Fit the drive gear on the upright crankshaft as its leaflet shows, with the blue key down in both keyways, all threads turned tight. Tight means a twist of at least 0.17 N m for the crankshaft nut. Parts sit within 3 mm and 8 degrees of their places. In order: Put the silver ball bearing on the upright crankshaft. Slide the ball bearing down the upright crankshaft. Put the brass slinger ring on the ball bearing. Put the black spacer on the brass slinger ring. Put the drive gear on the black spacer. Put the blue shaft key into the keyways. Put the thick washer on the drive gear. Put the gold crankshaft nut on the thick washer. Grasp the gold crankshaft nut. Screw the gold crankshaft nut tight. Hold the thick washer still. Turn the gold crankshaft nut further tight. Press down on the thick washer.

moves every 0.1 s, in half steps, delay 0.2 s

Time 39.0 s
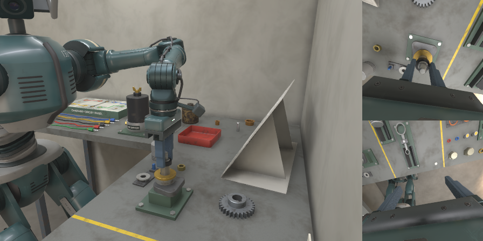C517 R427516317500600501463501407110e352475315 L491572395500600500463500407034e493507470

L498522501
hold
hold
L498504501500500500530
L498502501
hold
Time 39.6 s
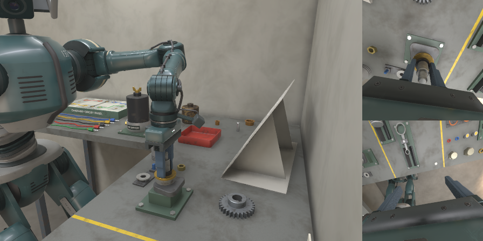C517 R427516317500600501463501407110e352475315 L491578395500600500463500407034e493510469

hold
hold
hold
hold
L502498499
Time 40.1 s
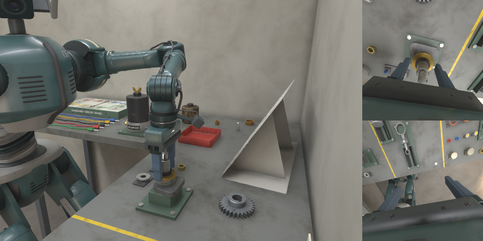C517 R427516317500600501463501407110e352475315 L490578395500600500463500407064e493510469

L502484499
L500460500
L504438499
L512422499500496500500
L536444494499488498500
L566496489498478494500e498496492
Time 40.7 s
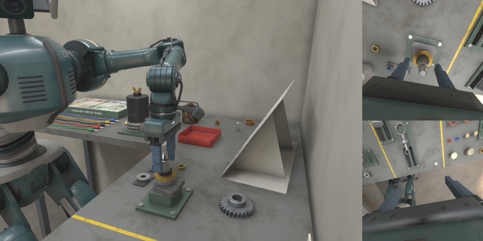C517 R427516317500600501463501407110e352475315 L491571395500600500463500407064e493507470

L586540488497472490500e500514485
L592554488497470490500
L592554488499470490500
L592554486499470488500
L592552486499470488500
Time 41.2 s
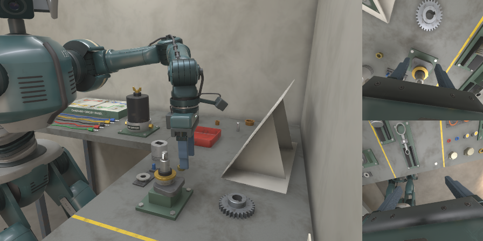C517 R427516317500600501463501407110e352475315 L507570393505600499481500402064e493507467

L594552485499468488500
L584548488501472489500
L568538491502478491500
L544524494500486494500
L520514496
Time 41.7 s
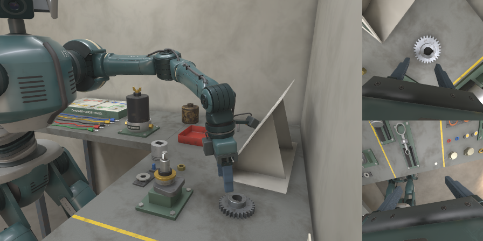C517 R427516317500600501463501407110e352475315 L531583389514599501509500400064e490517455

hold
hold
hold
L503516495
L506532492
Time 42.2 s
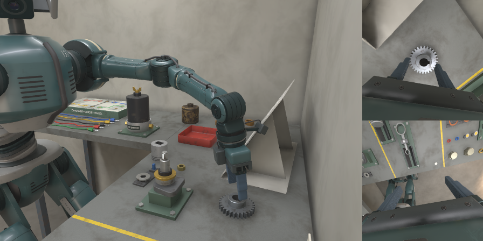C517 R427516317500600501463501407110e352475315 L536587389517599502515500401064e488521450

L502540493e490522480
L501534498e493514490
L499522498
L500508500
hold
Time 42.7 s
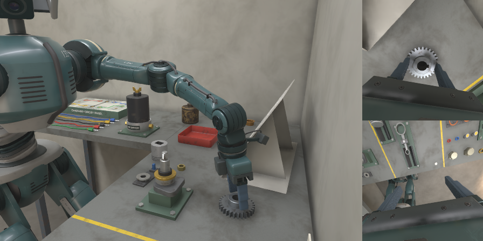C517 R427516317500600501463501407110e352475315 L537594387517599503515500401064e486525447

hold
L500500500500500500460
L500500500500500500460
L500500500500500500460
L500500500500500500460
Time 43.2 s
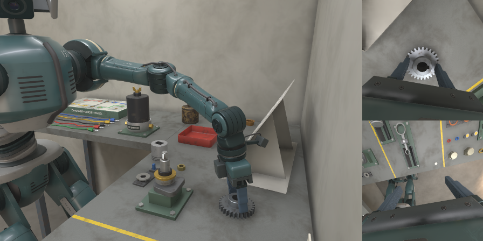C517 R427516317500600501463501407110e352475315 L537595387517599502515500401061e486525447

L500500500500500500460
L500500500500500500490
L500496500500500500490
L499474496500504500490
L495446491500514500500
L488418474499542498500
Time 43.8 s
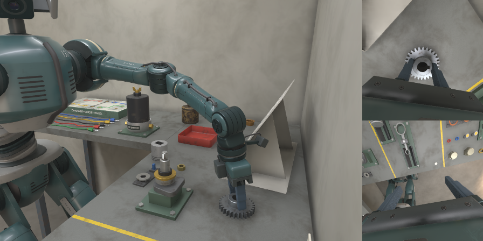C517 R427516317500600501463501407110e352475315 L537595387517599502515500401045e486525447

L476406461500572500500
L469402451498590501500e502450499
L467406449498594501500e496452493
L461414451498594501500e493464490
L455422453500594500500e488468487
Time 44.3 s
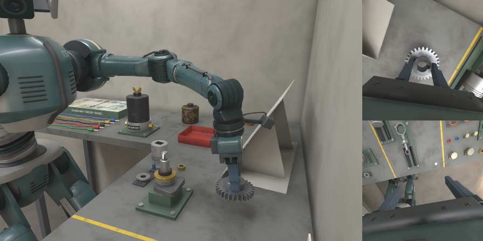C517 R427516317500600501463501407110e352475315 L533576380516599495469500405045e487515449

L439440463499596498500e498472499
L422460475498596501500e505482517
L409478495498596501500e516490533
L408484512500594500500e517492543
L411484536500594500500e520494557
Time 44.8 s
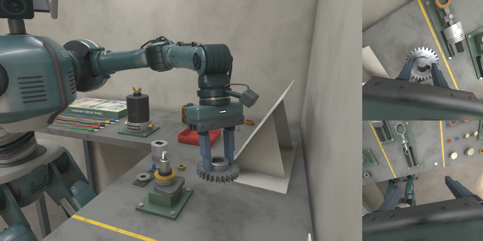C517 R427516317500600501463501407110e352475315 L518560370506598484408500462045e486508448

L417482553501590502500e521500558
L434482554501576502500e516500556
L452486543498558501500e511498538
L476492524500532500500e505498524
L492498509e502502506
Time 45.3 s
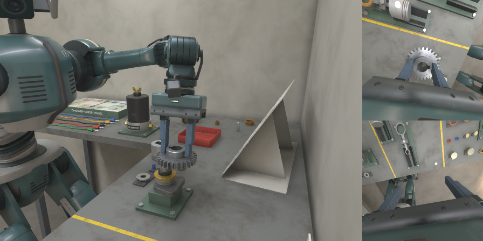C517 R427516317500600501463501407110e352475315 L497556378493599484408500540045e491507461

hold
hold
hold
hold
hold
hold
